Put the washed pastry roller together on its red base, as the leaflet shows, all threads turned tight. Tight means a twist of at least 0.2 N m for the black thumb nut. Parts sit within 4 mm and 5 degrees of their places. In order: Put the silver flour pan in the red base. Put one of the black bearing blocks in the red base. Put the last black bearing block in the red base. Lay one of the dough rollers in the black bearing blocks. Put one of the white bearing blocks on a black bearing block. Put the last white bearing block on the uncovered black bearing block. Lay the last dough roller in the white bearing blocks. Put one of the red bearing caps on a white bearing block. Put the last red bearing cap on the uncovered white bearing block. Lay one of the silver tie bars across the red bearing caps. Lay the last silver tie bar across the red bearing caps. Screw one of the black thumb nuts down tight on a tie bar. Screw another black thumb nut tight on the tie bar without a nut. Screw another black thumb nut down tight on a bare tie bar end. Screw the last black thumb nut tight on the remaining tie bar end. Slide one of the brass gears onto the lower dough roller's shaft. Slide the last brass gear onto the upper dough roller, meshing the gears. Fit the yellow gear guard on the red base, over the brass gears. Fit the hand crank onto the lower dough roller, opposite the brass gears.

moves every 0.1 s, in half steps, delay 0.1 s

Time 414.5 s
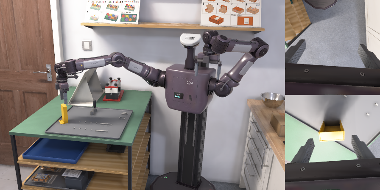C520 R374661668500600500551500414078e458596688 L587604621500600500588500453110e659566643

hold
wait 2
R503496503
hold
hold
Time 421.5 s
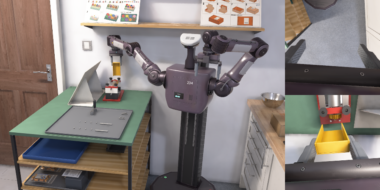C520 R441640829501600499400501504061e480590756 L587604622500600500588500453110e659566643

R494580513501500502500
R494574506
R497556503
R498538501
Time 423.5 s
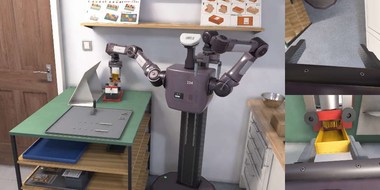C520 R439663828500600500400500504061e483598764 L587604622500600500588500453110e659566643

R502518474
R501520489
R499520498
R500516500
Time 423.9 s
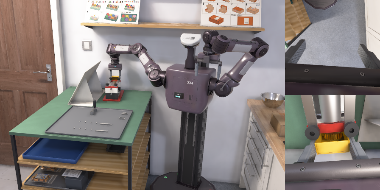C520 R439668823500600499400500504061e490595766 L587604621500600500588500453110e659566643

hold
hold
hold
hold
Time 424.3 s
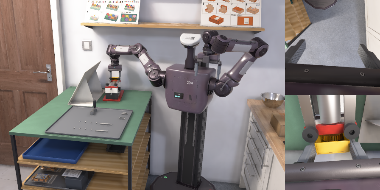C520 R439669823500600499400500504061e491596767 L587604622500600500588500453110e659566643

R502506499
R502510499
R502510499
R504508499
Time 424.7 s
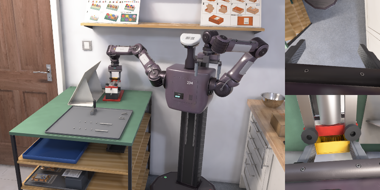C520 R439671823500600499400500504061e491596768 L587604622500600500588500453110e659566643

hold
R502500499
hold
hold
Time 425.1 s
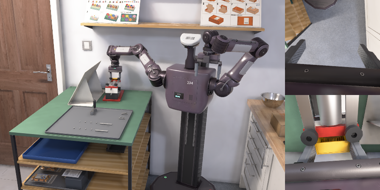C520 R439672823500600499400500504061e492597768 L587604621500600500588500453110e659566643

R502500499500500500512
hold
hold
hold
hold
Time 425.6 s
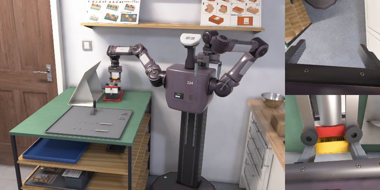C520 R439672823500600500400500504068e492597768 L587604622500600500588500453110e659566643

hold
R502496499
R502486499
R504474499
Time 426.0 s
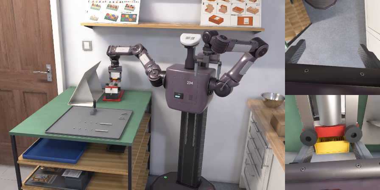C520 R439672823500600499400500504073e492597768 L587604622500600500588500453110e659566643

R503456497
R502440499
R502438499
R501446497
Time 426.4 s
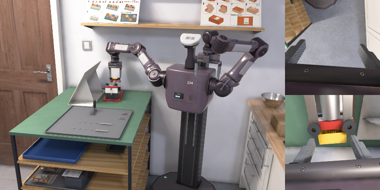C520 R439661823500600500400500504073e489593765 L587604622500600500588500453110e659566643

R502464499
R502478499
hold
hold
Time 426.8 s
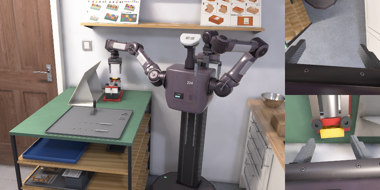C520 R439654823500600500400500504073e485591761 L587604621500600500588500453110e659566643

hold
hold
B500501501
B503505509
B507513524
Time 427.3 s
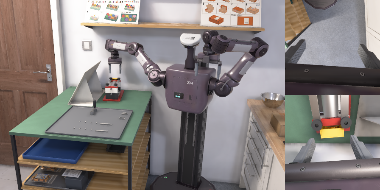C520 R439654823500600499400500504073e485591760 L587604622500600500588500453110e659566643

R504494494 B510523540
R507490489503500501500 B513531553
R508492491 B515535561
B516537565
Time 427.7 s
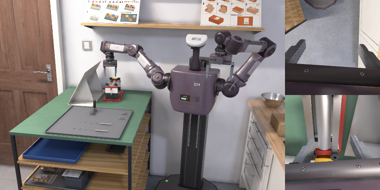C520 R431654793499600500401499490073e486590742 L605604614500600500594500466110e672566644

B516537565
B514534559
B512527549
B509519535
